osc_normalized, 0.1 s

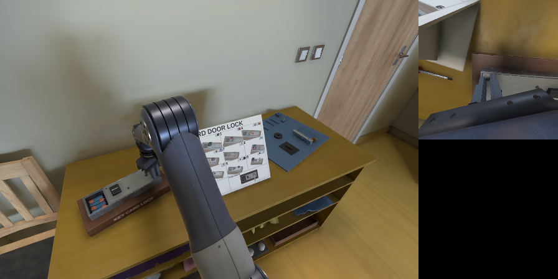R 594 -8 90, 0 0 -100, -44 90 1, 11. Base. Camera 12 107 734, 64 -43 -64, -55 -83 0

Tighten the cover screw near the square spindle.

[0.002, 0.013, 0.037, 0.000, 0.000, 0.014, 0.79, 0.000, 0.000, 0.000]
